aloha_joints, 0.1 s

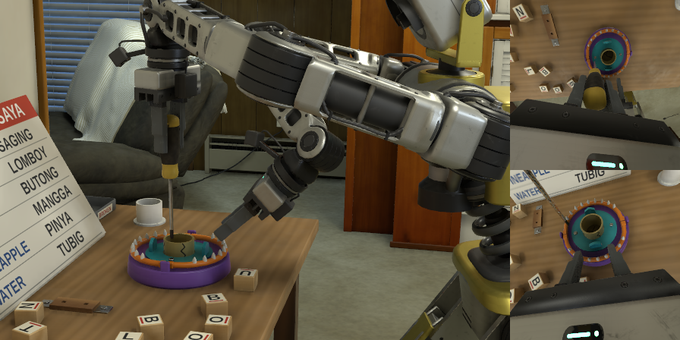R joints 106 2 -113 121 -123 95 135, 396 -4 84, 72 -15 -68, -20 -98 0, 45. L joints 110 11 -89 69 106 -101 -152, 487 24 233, 0 0 -100, -53 -85 0, 32. Torso joints 309. Base. Camera 366 1322 522, -1 -97 -25, -100 1 1
[1.912, 0.189, -1.557, 1.208, 1.858, -1.757, -2.654, 0.29, 1.843, 0.035, -1.971, 2.117, -2.154, 1.659, 2.348, 0.41, 0.309, 0.000, 0.000, 0.000]

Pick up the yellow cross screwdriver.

[1.887, 0.193, -1.564, 1.224, 1.840, -1.734, -2.645, 0.20, 1.819, 0.045, -2.009, 2.083, -2.197, 1.623, 2.333, 0.41, 0.309, 0.000, 0.000, 0.000]
